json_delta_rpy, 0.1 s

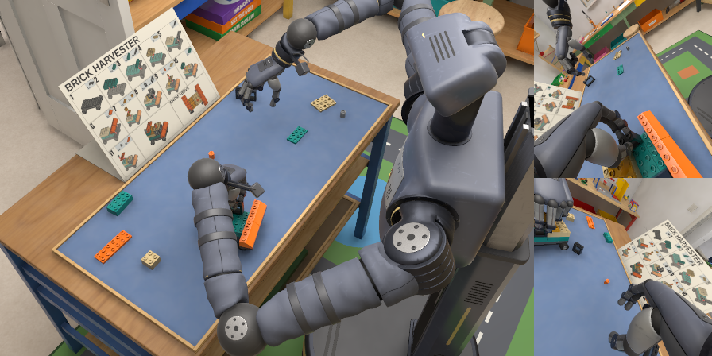R 483 -274 892, 0 0 -100, 91 42 0, 45, tips 15 17 124, 24 77 125, 6 77 125, -10 40 66, -21 39 59. L 467 22 843, 0 2 -100, 7 100 2, 10, tips 15 -36 124, 23 -61 125, 6 -60 125, -10 -43 56, -22 -41 51. Base. Camera 191 772 1859, 17 -63 -76, -97 -25 0

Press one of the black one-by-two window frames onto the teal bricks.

{"right": {"grip": 0.46}, "left": {"position": {"x": -0.1, "y": 0.0, "z": -2.5}, "rotation": {"roll": -0.2, "pitch": 0.1, "yaw": -0.2}, "grip": 0.00}}
